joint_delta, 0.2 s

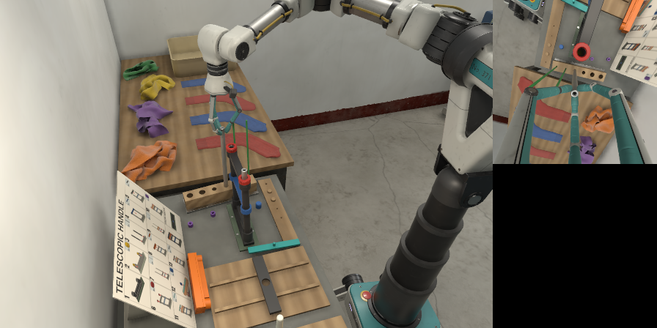R joints 106 51 -115 96 98 -77 44, 611 -330 309, 0 0 -100, 100 -3 0, 11, tips 0 -12 199, 10 6 199, -11 6 199. Torso joints 472. Base. Camera 610 594 951, -6 -76 -65, -100 10 -2

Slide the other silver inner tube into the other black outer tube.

R539501512499527459494489t500505499i493496497m507496498 B500500500
